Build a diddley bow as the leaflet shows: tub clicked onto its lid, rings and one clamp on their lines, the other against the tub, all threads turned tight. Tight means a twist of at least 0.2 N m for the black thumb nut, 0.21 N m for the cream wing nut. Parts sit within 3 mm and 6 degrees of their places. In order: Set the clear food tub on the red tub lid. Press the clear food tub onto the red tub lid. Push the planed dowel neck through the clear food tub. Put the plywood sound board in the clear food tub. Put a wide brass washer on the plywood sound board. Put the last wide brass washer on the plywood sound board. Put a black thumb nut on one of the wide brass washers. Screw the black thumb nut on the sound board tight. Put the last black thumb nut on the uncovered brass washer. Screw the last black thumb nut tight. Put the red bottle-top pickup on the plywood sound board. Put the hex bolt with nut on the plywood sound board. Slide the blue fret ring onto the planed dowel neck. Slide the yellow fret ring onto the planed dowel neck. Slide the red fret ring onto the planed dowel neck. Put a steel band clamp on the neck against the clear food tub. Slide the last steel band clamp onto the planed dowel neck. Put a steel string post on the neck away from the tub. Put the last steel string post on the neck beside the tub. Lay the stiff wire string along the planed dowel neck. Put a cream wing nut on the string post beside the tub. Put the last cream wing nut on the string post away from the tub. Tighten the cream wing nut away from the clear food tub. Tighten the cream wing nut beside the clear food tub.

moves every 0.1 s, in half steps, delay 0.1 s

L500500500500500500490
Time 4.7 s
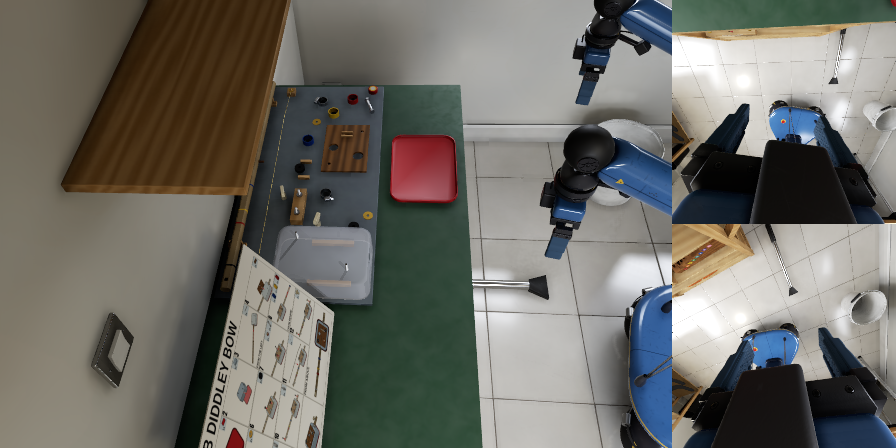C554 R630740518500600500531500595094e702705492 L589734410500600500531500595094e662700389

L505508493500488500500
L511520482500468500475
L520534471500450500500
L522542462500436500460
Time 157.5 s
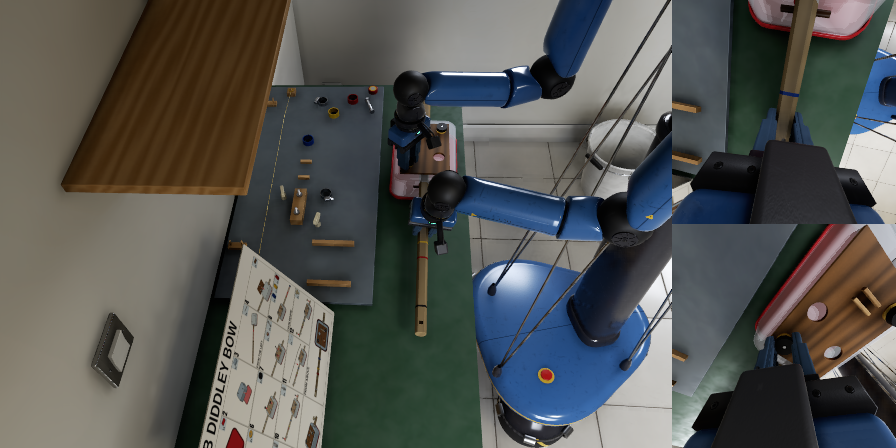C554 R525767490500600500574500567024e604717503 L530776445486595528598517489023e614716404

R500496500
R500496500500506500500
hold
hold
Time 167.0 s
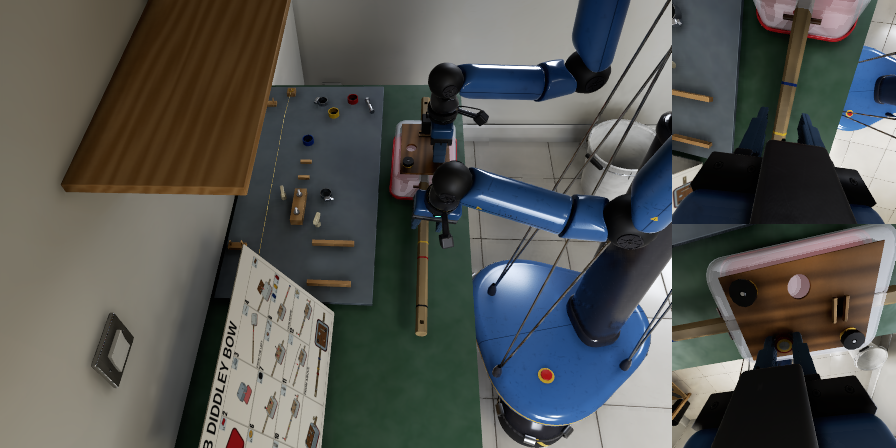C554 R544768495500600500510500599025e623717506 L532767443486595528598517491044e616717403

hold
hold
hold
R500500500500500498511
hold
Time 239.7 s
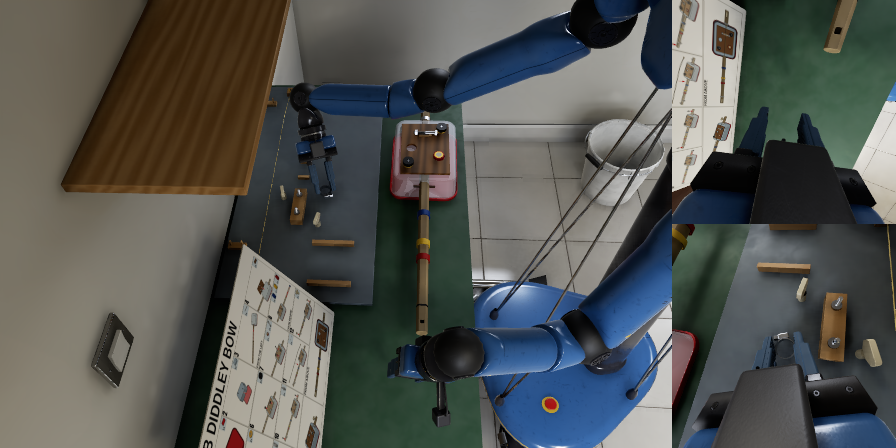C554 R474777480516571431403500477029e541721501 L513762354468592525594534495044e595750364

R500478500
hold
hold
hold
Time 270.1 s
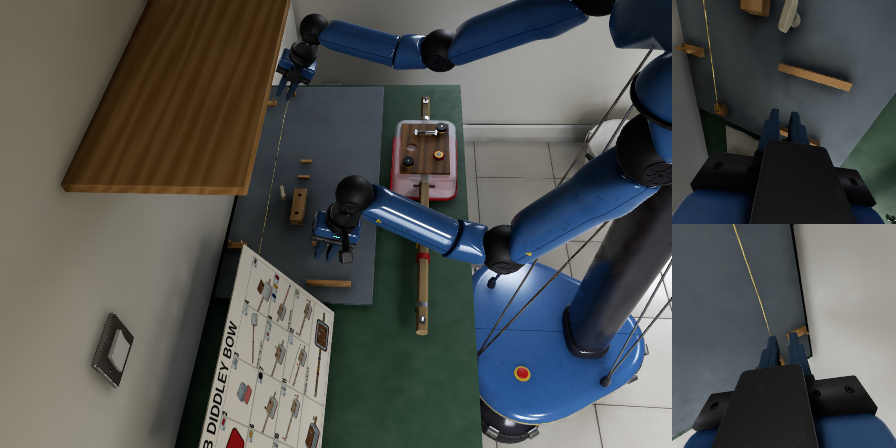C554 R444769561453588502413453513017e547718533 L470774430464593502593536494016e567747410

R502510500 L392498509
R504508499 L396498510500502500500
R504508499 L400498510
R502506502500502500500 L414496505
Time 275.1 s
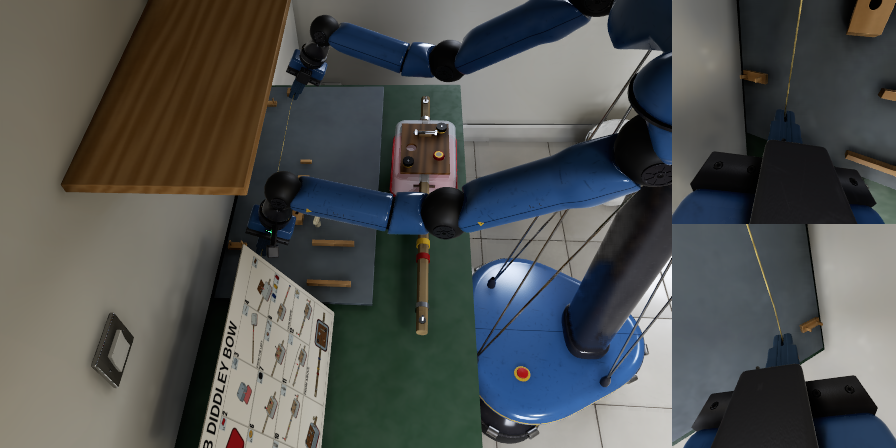C554 R453771563454589503413454518002e553726533 L439773435464593504592536485003e537721416

R606486520500508500500 L574486523500508500500
R606486520500508498500 L570486523500508500500
R606488518500508498500 L569488524498508500500
R604488518500508500500 L571488525498508500500
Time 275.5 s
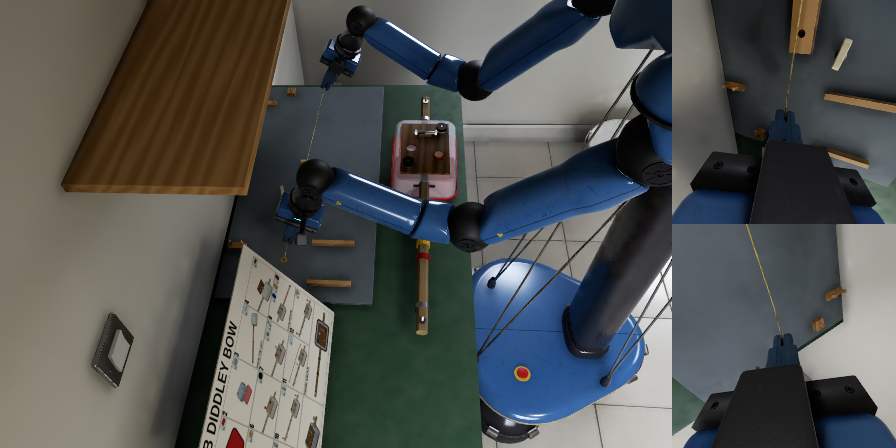C554 R479767568454588506415454524002e573743530 L457769441464593506591536479003e552736416

R604488518500506500500 L573488525500508498500
R606488520500506498500 L573486525500508498500
R606488520500508498500 L571486525500508500500
R606488518500508500500 L571488525500508500500
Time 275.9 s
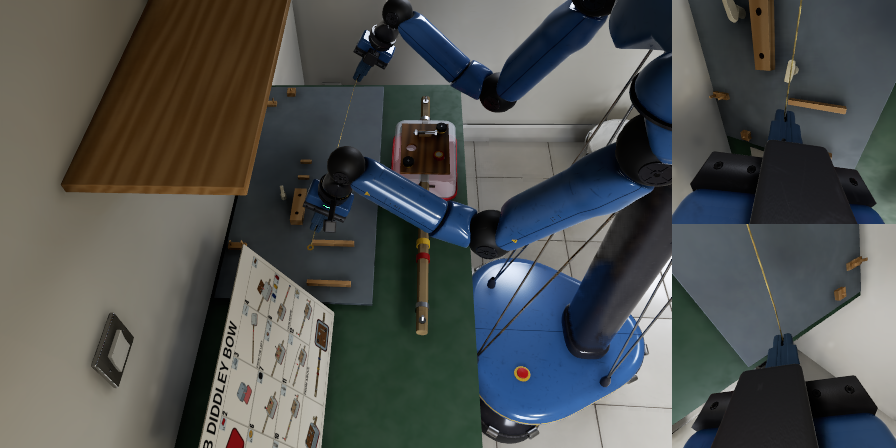C554 R502765572454588509416454528002e588750528 L473766446464593508589536474003e563744417

R606488516500508500500 L571488525500508498500
R606486518500508498500 L571488525500508498500
R604486518498508498500 L569486526500510500500
R604488518500508500500 L571486525500510500500
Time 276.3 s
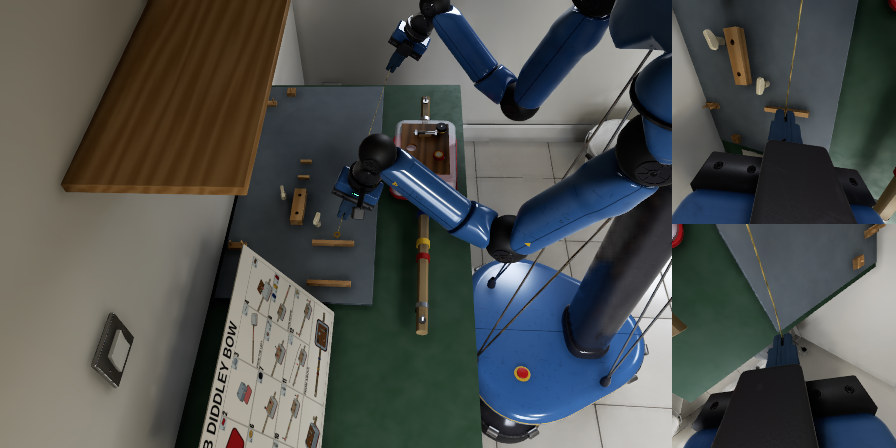C554 R525762576454588511418454533002e600755524 L489763452465593510588536469003e572748417

R606488516500508500500 L571488527500508498500
R604488516500506498500 L569488526500508498500
R589488514500506498500 L560488523500508500500
R571492511500506500500 L547490517500506500500
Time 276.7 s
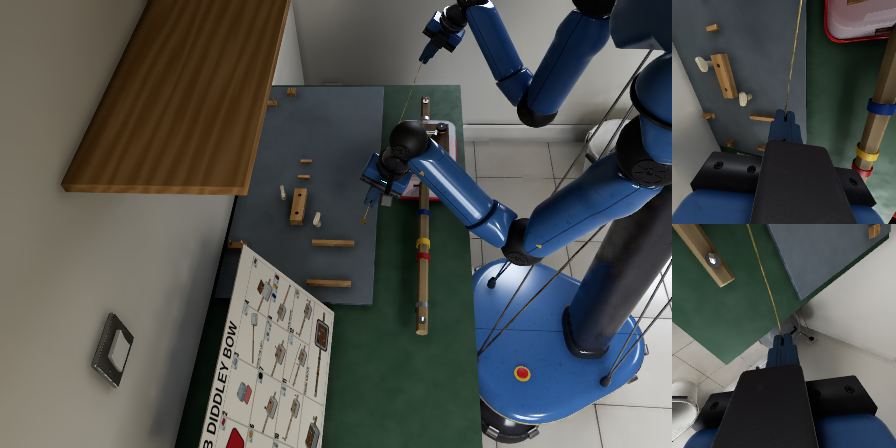C554 R547759579455588513420454538002e609756520 L504760458466593512586536464003e580751417

R539496506 L526496510
R512498502
R500500500500500498500 L500502500
hold
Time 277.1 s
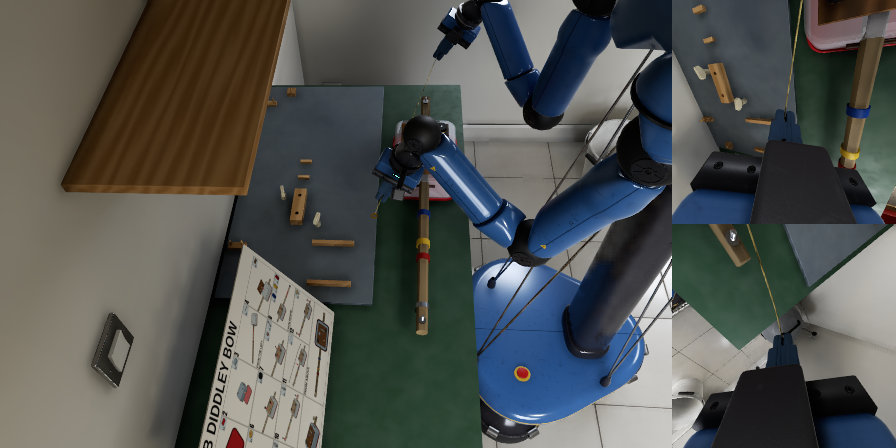C554 R552759580455588514420454539002e610757519 L507760459466593512586536463003e582752417

B500500501
B499508510
B496521526
B493534543
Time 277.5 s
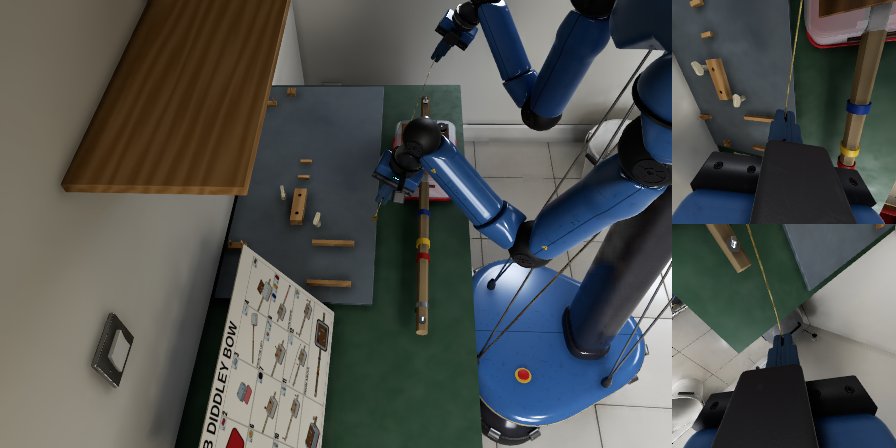C554 R548760575455589511419454536002e608757514 L508760452466593510587536466003e584752411

B492542553
B492545556
B492541551
B494531540
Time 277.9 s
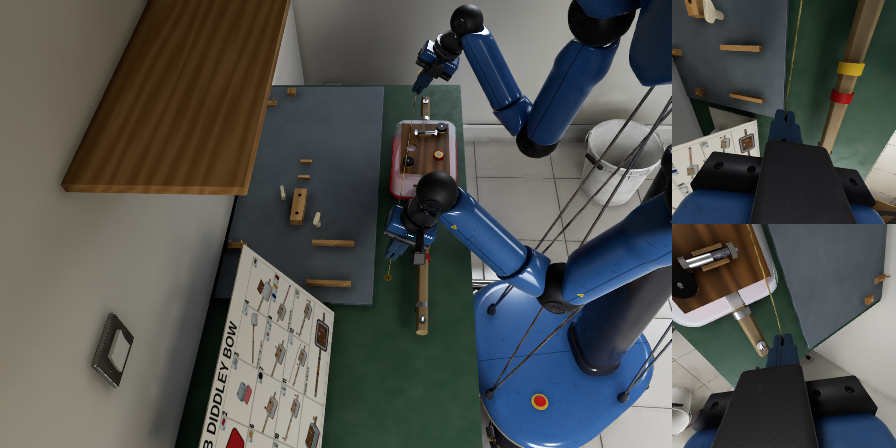C554 R531758537454589505414454522002e601757490 L512760409465593506591536481003e594752385

B496517523
hold
hold
hold
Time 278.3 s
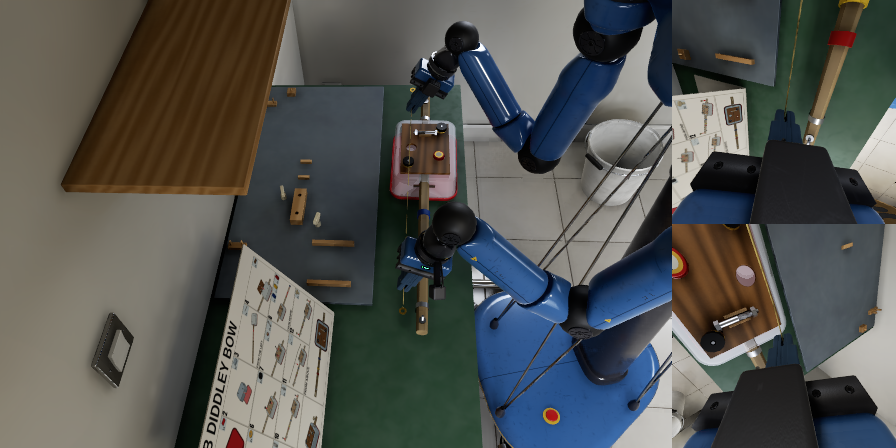C554 R529758530453588503413454518002e601757485 L515760402464593504592536484003e597752379

hold
hold
hold
hold
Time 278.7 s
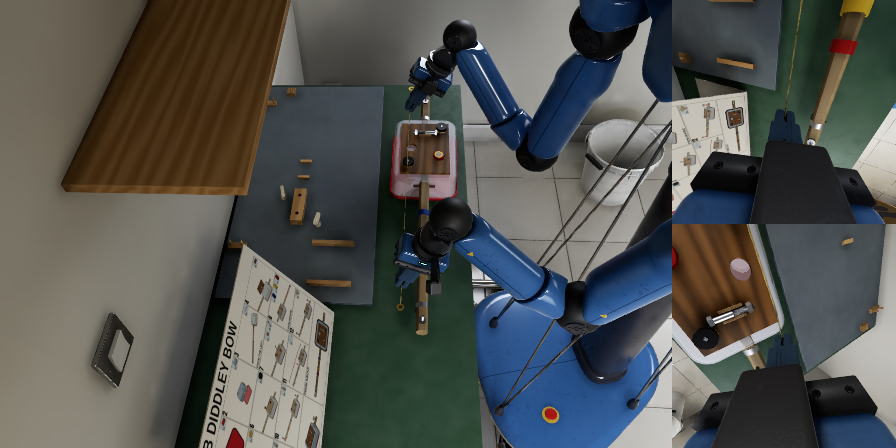C554 R529759530454589503413454518002e600757485 L515760402464593504592536485003e597752379

hold
hold
hold
R518506497 L522506499500500500500
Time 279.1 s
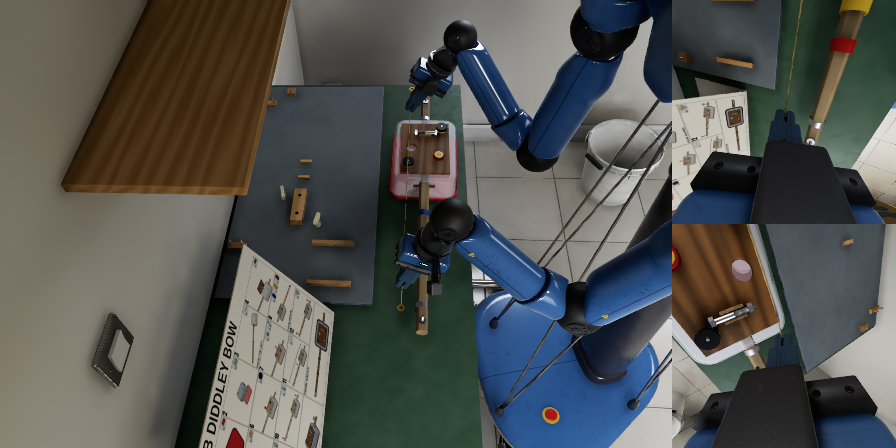C554 R529759530454589502413454519002e600757485 L515760402464593504592536484003e597752379

R536512498 L542514497
R544514499500498500500 L550516498500500500500
R542514499 L546514499500498500500
R524510500 L526508500
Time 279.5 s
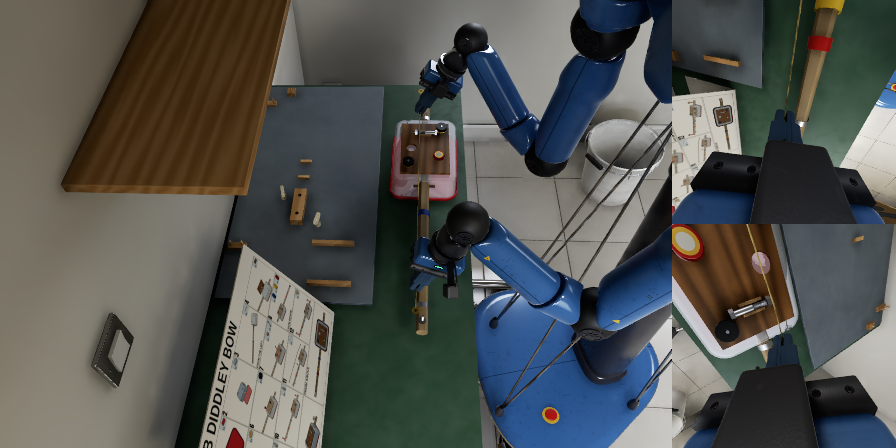C554 R537762530454589502413454518002e606758480 L525763401464593503592536486002e606755377

L508504501
R498500500
L498500500
hold
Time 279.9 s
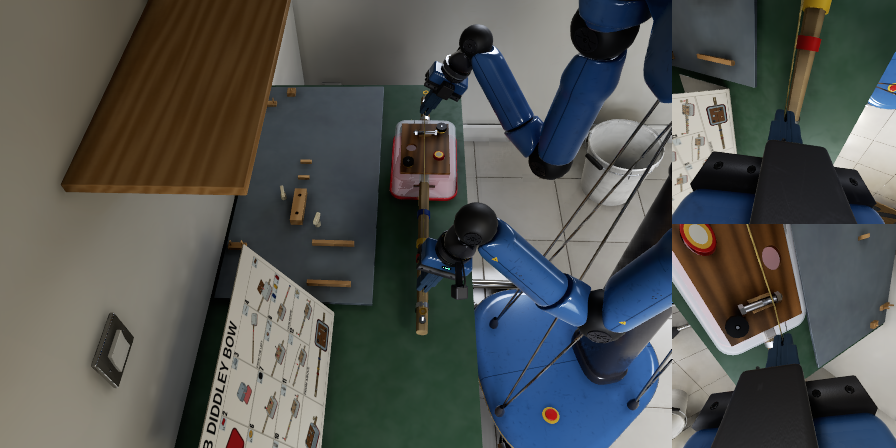C554 R538762530454589502413454518002e607758479 L525764402464593503592536486002e607755376

hold
R502500498 L502498498
R502500498 L502498498
hold
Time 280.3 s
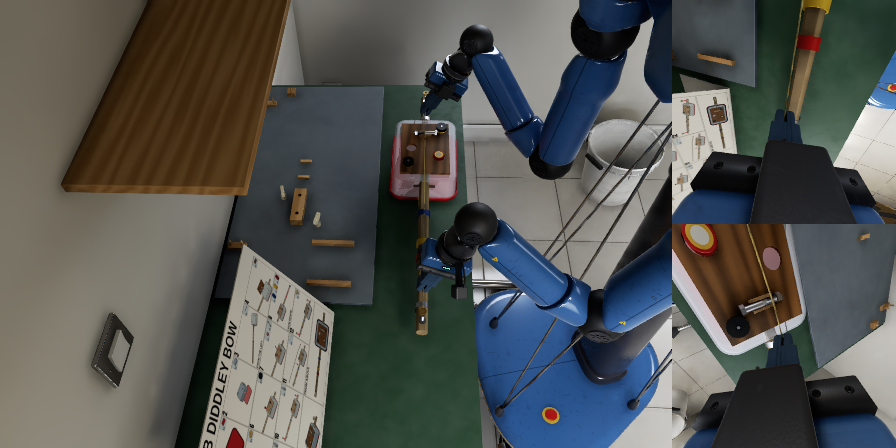C554 R538762529454589502413454518002e607758479 L526763401464593503592536486002e607755376

hold
R500506498 L502508498
R502514498 L502516498
R502516498 L500518498
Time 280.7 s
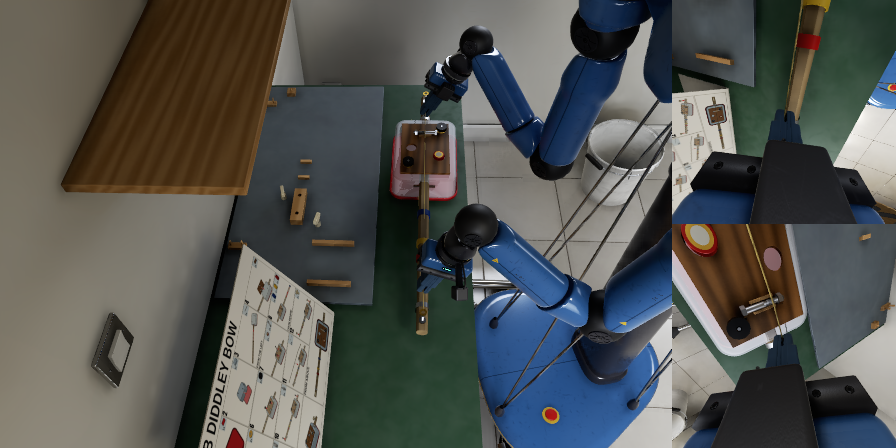C554 R538764529454589502413454518002e608758478 L526765401464593503592536486002e608755376

R500512498 L500516498
R500510500 L500514500
R500510500 L500514500
R500506500
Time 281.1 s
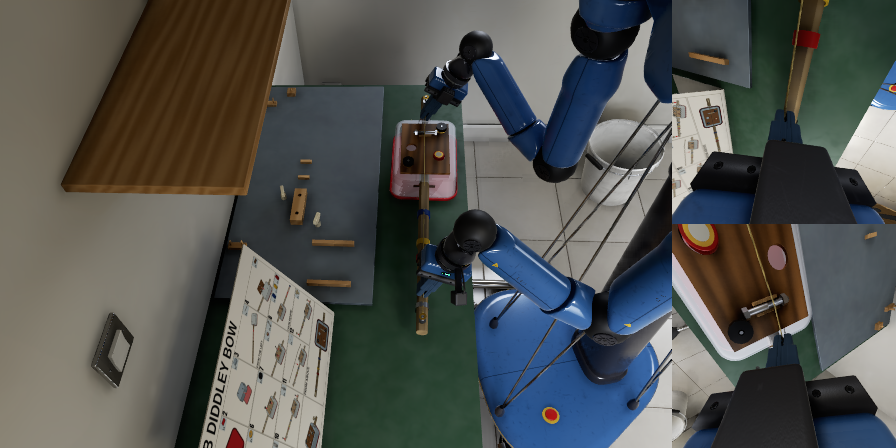C554 R538766529454589502413454518002e609758476 L526769401464593503592536486003e610756375

hold
hold
L500502500
L500504500
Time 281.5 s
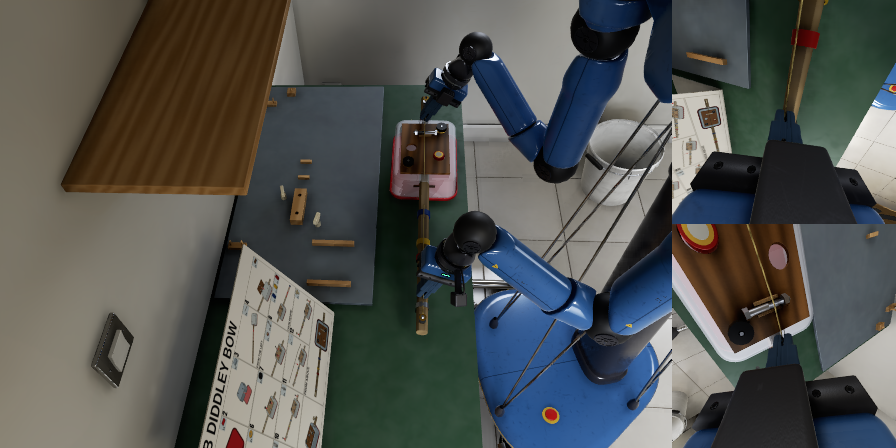C554 R538767529454589502413454518002e609758476 L526769401464593503592536486003e610756375

R500500500 L502506500
R500500500500500500513 L502504500500502500513
hold
L500500500
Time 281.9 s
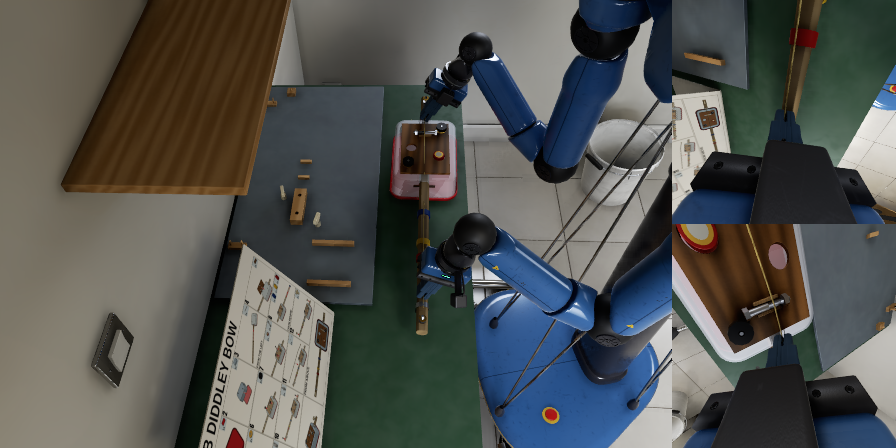C554 R538767529454589502413454518002e609758476 L526770401464593504592536486003e611756375

hold
hold
hold
hold
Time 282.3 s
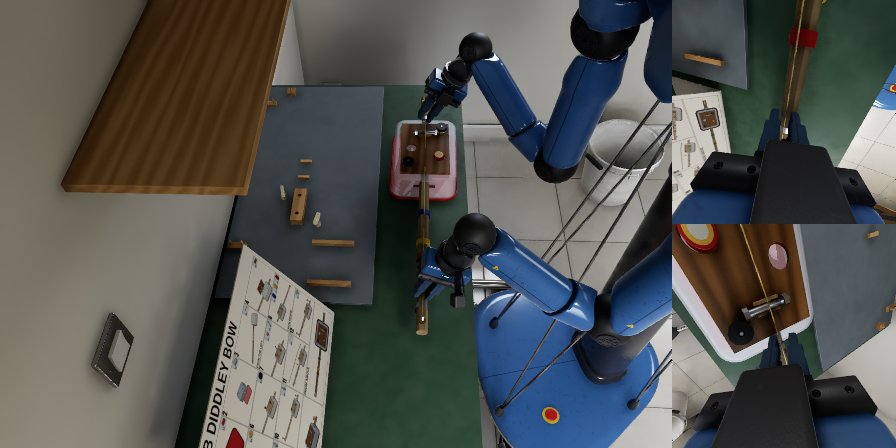C554 R538767529454589502413454518015e609758476 L526770401464593504592536485016e611756375

hold
R504478499 L504486499
R502458498 L506474499
R476454490504498501500 L502464498
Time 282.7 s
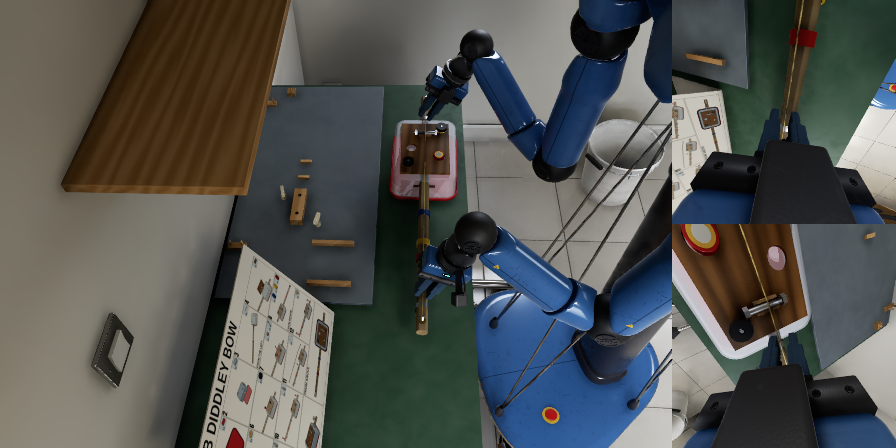C554 R539762529454589502413454518015e607758478 L526767401464593504592536485016e610756375

R446464478507496503503 L495460495
R419476464506494501500 L488464478498498502500
R403486450506490497505 L483472458499498504500
R396490445505488493500 L481474442499500506500
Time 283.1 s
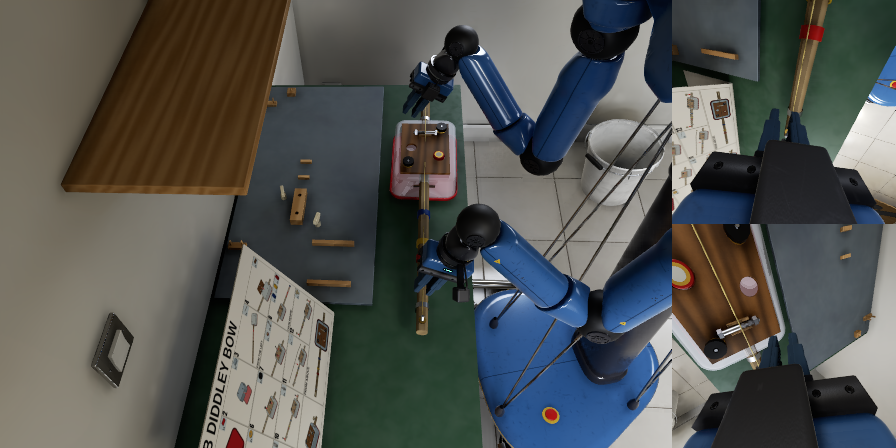C554 R525757523453588504413453513015e602757482 L525760397463593503592537486016e607755376

R394490446505490493507 L481474432499500508500
R396492445503488491500 L481476428499500508500
R398492445500488490500 L481476428499500506500
R397492447502488489500 L481476428499498506500
